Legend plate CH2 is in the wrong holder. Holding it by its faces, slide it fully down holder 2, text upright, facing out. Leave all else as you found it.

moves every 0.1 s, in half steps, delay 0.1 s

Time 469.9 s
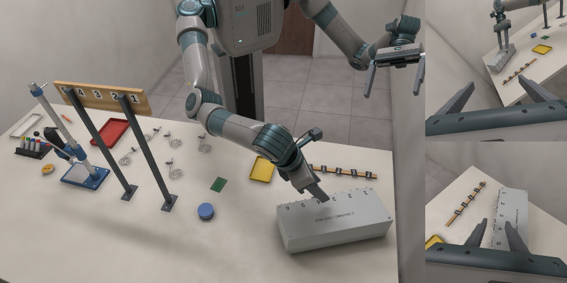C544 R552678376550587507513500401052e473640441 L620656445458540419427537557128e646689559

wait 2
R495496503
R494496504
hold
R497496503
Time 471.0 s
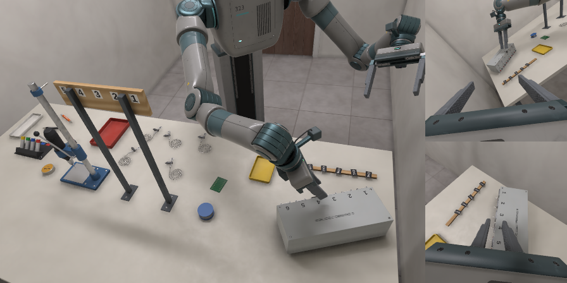C544 R552678376549587506512500401019e472640441 L620656445458540419427537557128e646689559

R499528502
R499526502
R497518501
R497510503
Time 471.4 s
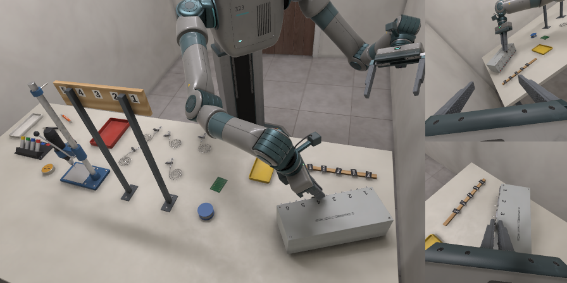C544 R552683376549587506513500401010e473642442 L620656445458540419427537557128e646689559

hold
hold
hold
R499498502500500500497
hold
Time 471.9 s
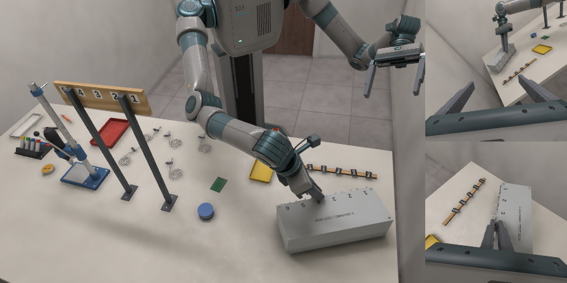C544 R552684376549587506512500401010e472643442 L620656445458540419427537557128e646689559

hold
hold
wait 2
R497498501498500499495
hold
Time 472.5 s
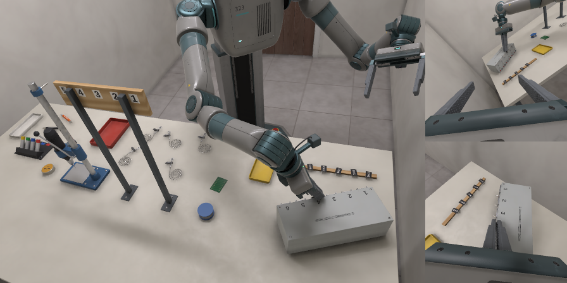C544 R552684376549587506513500401004e473643442 L620656445458540419427537557128e646689559

R497494501
R499490502
R499482502
R499474502
